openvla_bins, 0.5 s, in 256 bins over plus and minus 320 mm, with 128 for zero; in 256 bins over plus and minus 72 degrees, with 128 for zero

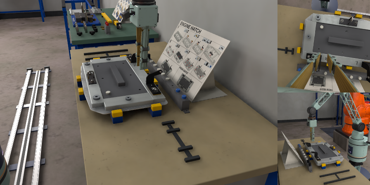R 13 -131 1047, -2 88 47, -29 -46 84, 32. Camera 558, 0 -88 -48

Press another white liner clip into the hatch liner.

169 124 152 128 128 128 47
